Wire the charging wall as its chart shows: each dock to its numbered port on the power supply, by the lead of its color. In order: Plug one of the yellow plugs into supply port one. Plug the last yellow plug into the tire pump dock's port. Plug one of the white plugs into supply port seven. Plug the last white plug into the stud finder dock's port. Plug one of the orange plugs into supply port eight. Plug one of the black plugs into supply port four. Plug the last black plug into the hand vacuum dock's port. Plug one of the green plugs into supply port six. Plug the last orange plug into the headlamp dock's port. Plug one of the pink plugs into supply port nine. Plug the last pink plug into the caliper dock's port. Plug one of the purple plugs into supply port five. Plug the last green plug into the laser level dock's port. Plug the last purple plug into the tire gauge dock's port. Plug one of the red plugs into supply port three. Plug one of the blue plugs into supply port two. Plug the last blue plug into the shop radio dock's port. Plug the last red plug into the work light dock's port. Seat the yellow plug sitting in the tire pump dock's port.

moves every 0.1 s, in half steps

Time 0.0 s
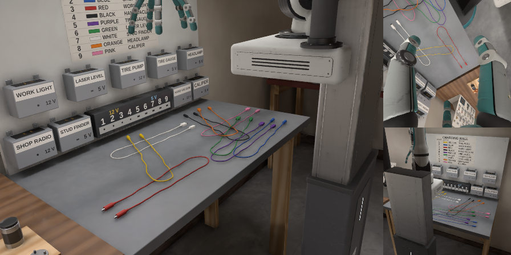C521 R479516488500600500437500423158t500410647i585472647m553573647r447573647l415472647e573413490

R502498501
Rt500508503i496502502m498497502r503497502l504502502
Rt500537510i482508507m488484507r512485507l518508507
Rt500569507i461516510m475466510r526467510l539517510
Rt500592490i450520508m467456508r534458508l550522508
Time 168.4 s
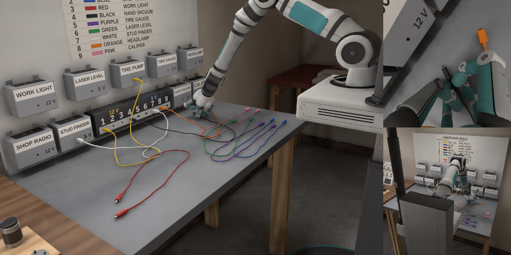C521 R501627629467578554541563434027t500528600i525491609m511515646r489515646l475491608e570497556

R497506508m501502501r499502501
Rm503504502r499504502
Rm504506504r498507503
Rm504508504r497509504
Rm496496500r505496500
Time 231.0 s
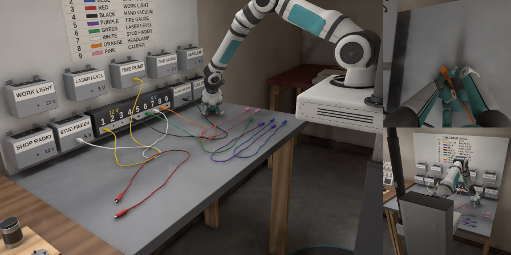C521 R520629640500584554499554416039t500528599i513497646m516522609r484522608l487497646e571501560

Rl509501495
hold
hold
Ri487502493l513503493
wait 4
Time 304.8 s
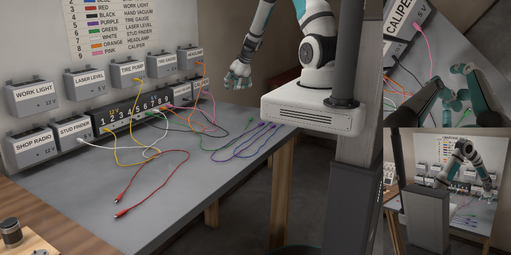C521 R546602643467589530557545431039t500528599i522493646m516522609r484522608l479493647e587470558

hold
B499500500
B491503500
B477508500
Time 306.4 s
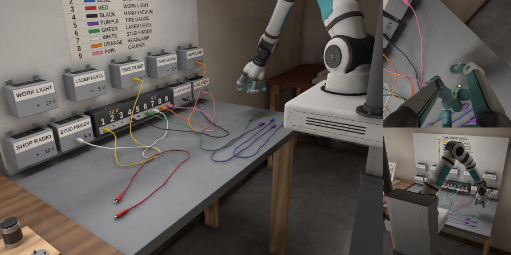C521 R559602622467589530557544431039t500528599i522493646m516522609r484522608l479493647e600470538

R503498491501508503500
R504498480501518504500
R506498470500526506500
R506500464502532507500
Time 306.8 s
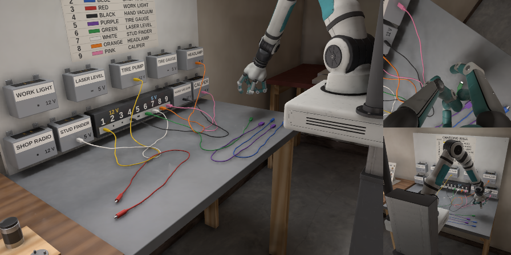C521 R560602618468588535543547423039t500528600i522493646m516522609r484522608l479493647e600468535

R507500460501536504500
R506500458499536502500
R506500458502536501500
R508500458502536501500
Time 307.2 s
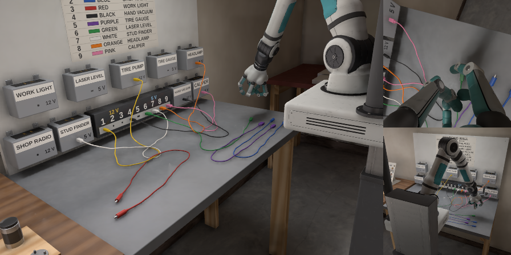C521 R561602609478587544520548414039t500528599i522493646m516522609r484522608l479493647e599465528

R508502458501536503500
R506502458503536503500
R506504456506536502500
R507504454506536500500
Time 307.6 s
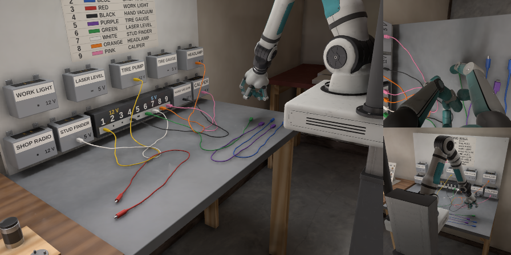C521 R563602602488586550498550413039t500528599i522493646m516522609r484522608l479493647e596462523

R507504454504536499500
R506502456503534497500
R508502456502534494500
R508504456501536492500
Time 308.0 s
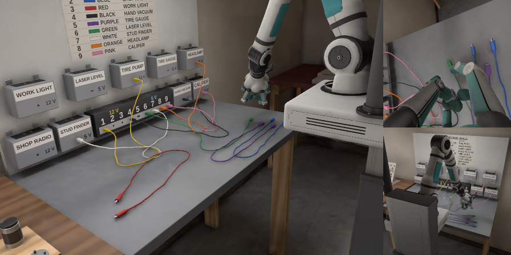C521 R564603592504584554476553419039t500528600i522493646m516522609r484522608l479493647e593462518

R506504458499536491500
R505506460499534491500
R506514464497534491500
R506528470496532492500
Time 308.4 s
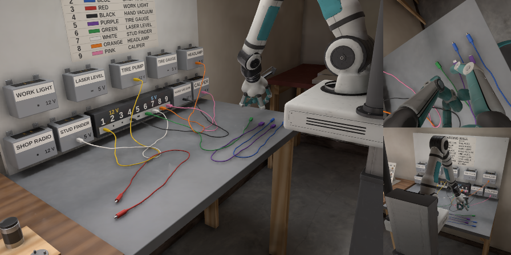C521 R566605583524584549458555427039t500528599i522493646m516522609r484522608l479493647e586463517

R504552480497522495500
R504570489499512497500
R502562494
R503544499
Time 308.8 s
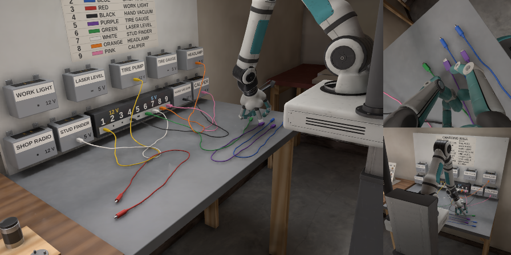C521 R566619579532583545452555432039t500528600i522493646m516522609r484522608l479493647e576471525

R503524499
R503510499
hold
R502500501
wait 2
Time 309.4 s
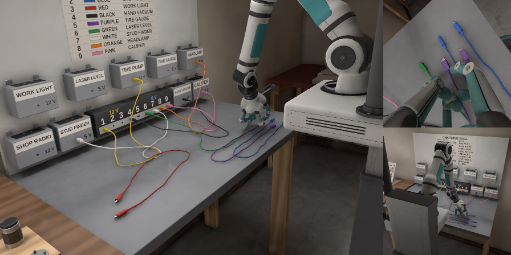C521 R566622579531584545452555432039t500528599i522493646m516522609r484522608l479493647e573474527

Ri498500500l502501500
hold
hold
hold
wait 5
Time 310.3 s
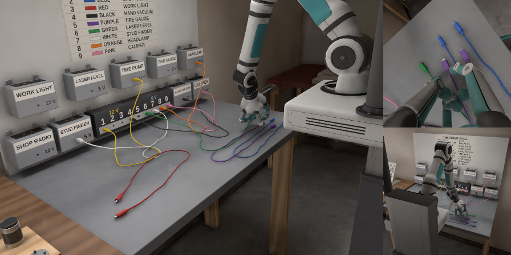C521 R566622579531584545452555432039t500528599i520494646m516522609r484522608l481494647e573474527

R507506511498506499500
R512516521497512501500
R515524524499514502500
R515526520500512500500
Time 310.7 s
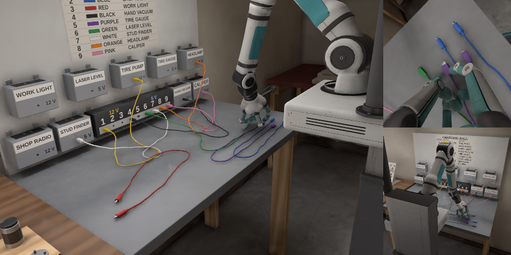C521 R568625583534584542447554435039t500528600i520493646m516522609r484522608l481494647e572477532

R509524511
R503520503
R503512499
hold
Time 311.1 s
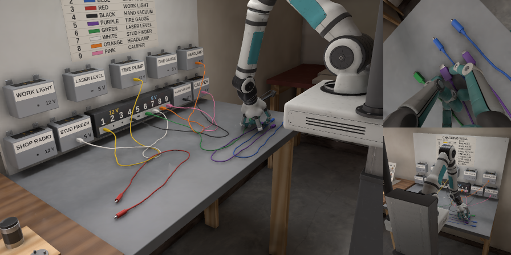C521 R569630584536584541445554436039t500528599i520493646m516522609r484522608l481494647e570481535

hold
Ri494502500l505502500
R502498501i493502499l508503498
Ri492503498l508503498
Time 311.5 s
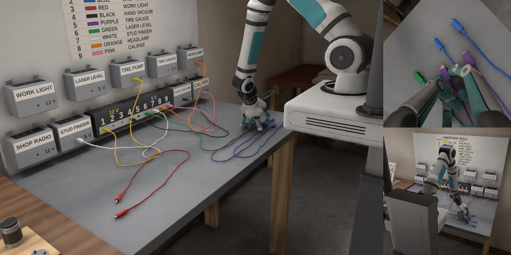C521 R569630584536584541445554436039t500528600i516495647m516522609r484522608l484495647e570481535

Ri491503496l509504496
Ri490503495l510504495
hold
Ri491502496l510503495
Ri491501496
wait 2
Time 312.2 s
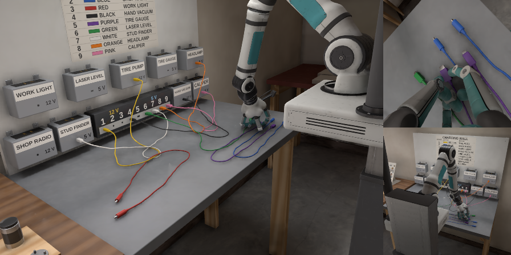C521 R569629584536584541445554436039t500528600i515496646m516522609r484522608l485496646e570480535

Ri487503493l512503493
hold
hold
hold
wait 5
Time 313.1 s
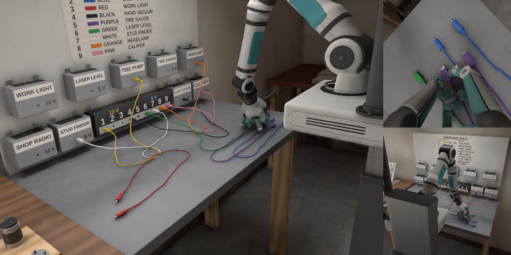C521 R569629584536584541445554436039t500528600i515497646m516522609r484522608l486497646e570480535

R503478499
R501456498
R503448499
R503454499
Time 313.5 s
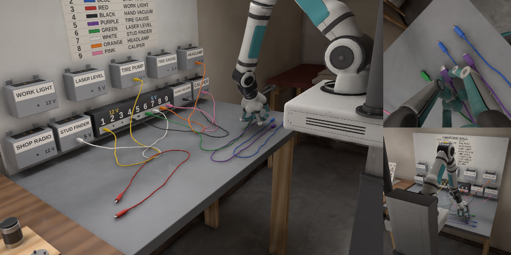C521 R569622584535584541445554436039t500528600i514498646m516522609r484522608l485498646e574475531

R502472501
R502490501
hold
hold
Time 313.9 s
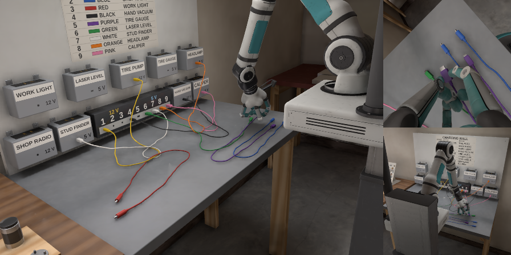C521 R569618584535584541445554436039t500528599i514498646m516522609r484522608l485498646e576473529

R485480506501494504500
R468458513502484507500
R454440518501478509500
R442432523501472511500
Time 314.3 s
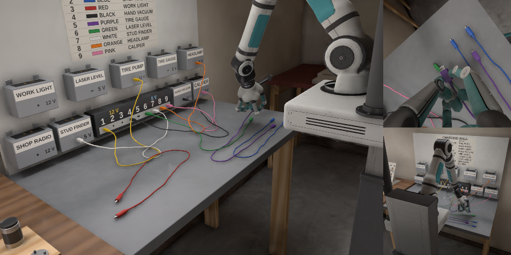C521 R562611587527585545450552431039t500528600i514498646m516522609r484522608l485498646e580468524

R434428522503468511500
R430432519503466509500
R429442512503466505500
R429454504501466503500
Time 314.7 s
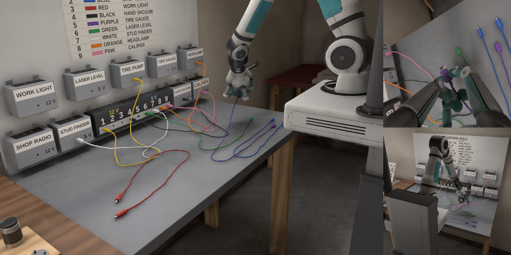C521 R546596591510586551466551421039t500528599i514498646m516522609r484522608l485498646e586463516

R429466493501464503500
R429476487501464503500
R429484480500464500500
R430490477499464497500
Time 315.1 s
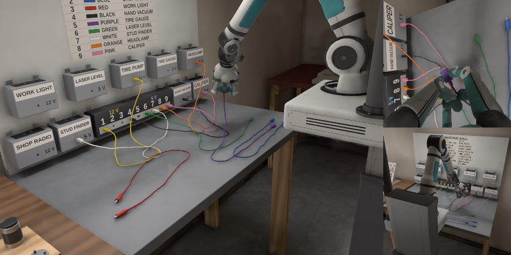C521 R529591588496585552488551415039t500528600i514498646m516522609r484522608l485498646e586462513

R429498472499464497500
R428502470499464497500
R428504470501464498500
R427502467501464498500
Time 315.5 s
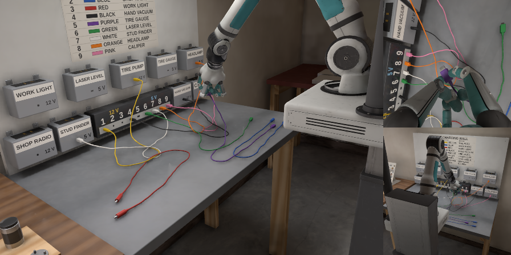C521 R512591582484586549514551415039t500528599i514498646m516522609r484522608l485498646e581464512

R427504467501464496500
R424504468503464497500
R424504468503464499500
R425502466504464501500
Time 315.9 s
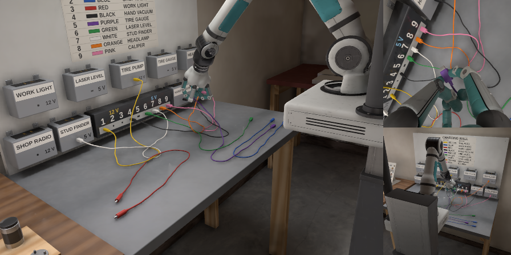C521 R494592574474586545538552423039t500528600i514498646m516522609r484522608l485498646e574467512

R424504468504464499500
R420506469504464499500
R416512474506466500500
R415520484506470502500
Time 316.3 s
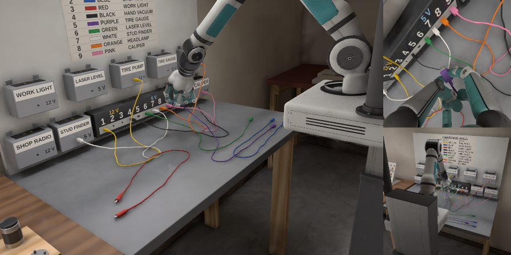C521 R475595567463584540557554438039t500528599i514498646m516522609r484522608l485498646e566472512

R419530502504476501500
R427538518504484501500
R439546532501492503500
R448548542
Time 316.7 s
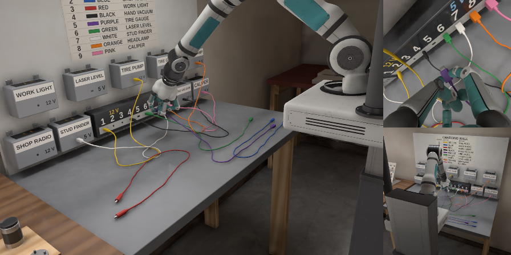C521 R458603570458583536565556448039t500528600i514498646m516522609r484522608l485498646e554483516

R454544544501500503500
R456538542
R463526536
R472514528
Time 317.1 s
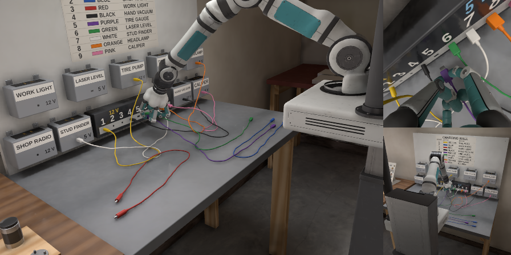C521 R447612579458583537565556448039t500528600i514498646m516522609r484522608l485498646e546496522

R486504516
R498498506
hold
hold
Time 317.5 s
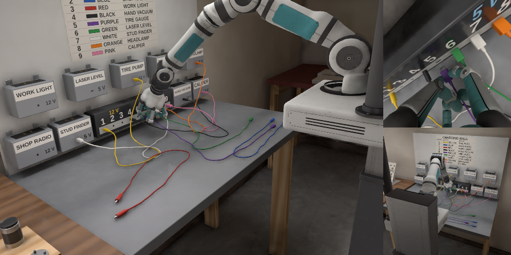C521 R445613581457583537564556448039t500528599i514498646m516522609r484522608l485498646e545499523

hold
hold
hold
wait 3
R496498505
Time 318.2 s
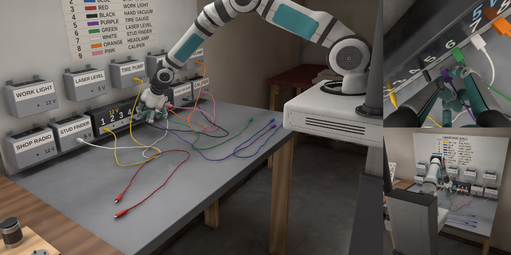C521 R445613581457583537564556448039t500528599i514498646m516522609r484522608l485498646e545499523

R491500509497498501500
R491500509
R495498509
R496496507
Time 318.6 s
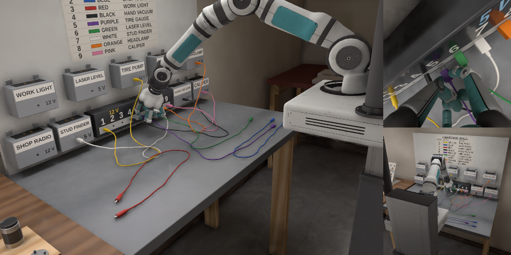C521 R443614583457583536565556448039t500528600i514498646m516522609r484522608l485498646e544501524

R496496505
R498498506
R498498506
R499496504
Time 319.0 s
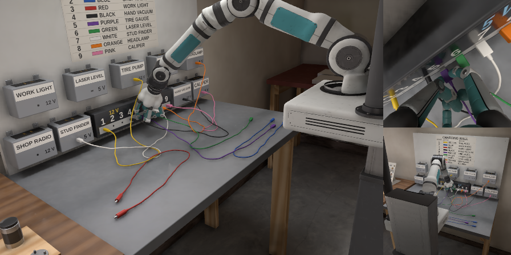C521 R442613584457583536564556448039t500528599i514499646m516522609r484522608l485499646e544502525

R496496505
R493498508
R492500510
R494498511501492503500
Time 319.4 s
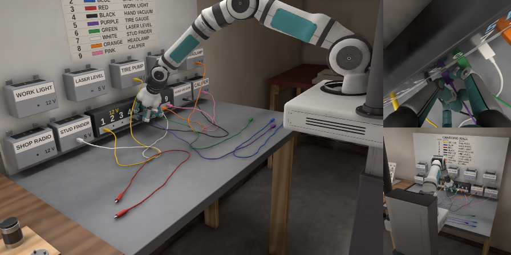C521 R440613585457583535565556448039t500528600i514502645m516522609r484522608l485502645e543504525

R496498513501486503500
R495498509500498500500
R493498502500512500500
R492498499501520503500
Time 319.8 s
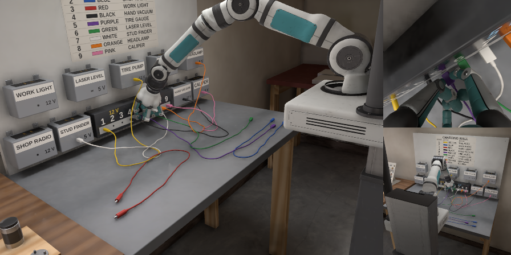C521 R440613585457583535565556449039t500528600i514503645m516522609r484522608l485504644e543505526

R492498499501518503500
R495498503500504500500
R500498506500490500500
R503498505501488503500
